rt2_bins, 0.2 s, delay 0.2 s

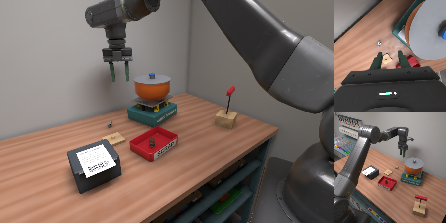R 757 -158 214, 0 0 -100, -72 -70 0, 44. Base. Camera 183 348 402, 50 -76 -42, -83 -56 0

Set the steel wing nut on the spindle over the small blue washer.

0 136 143 95 128 128 128 152 128 128 128
